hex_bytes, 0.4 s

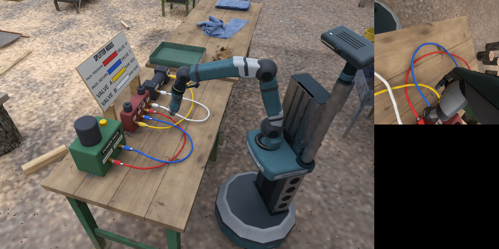R -72 860 1065, -25 73 63, -21 60 -78, 33, tips 15 14 124, 15 80 125, 6 43 74. Base. Camera 1872, 0 68 73, 100 0 0

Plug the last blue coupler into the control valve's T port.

done
